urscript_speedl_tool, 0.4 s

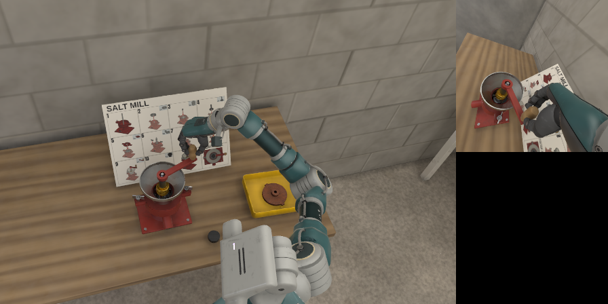R 4 1121 832, -2 100 -6, -96 0 30, 17, tips 15 30 124, 24 61 125, 5 62 125, -10 43 56, -22 42 51. Base. Camera 2153, 8 80 60, 100 -10 0

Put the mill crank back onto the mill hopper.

speedl(in_tool([-0.008, -0.003, 0.031, -0.10, 0.15, -0.01]), a=5)
rq_move(251)
set_thumb([0.000, 0.000, 0.000])
set_index([0.000, 0.000, 0.000])
set_middle([0.000, 0.000, 0.000])
set_ring([0.000, 0.000, 0.000])
set_little([0.000, 0.000, 0.000])
set_base([0.000, 0.000, 0.000])
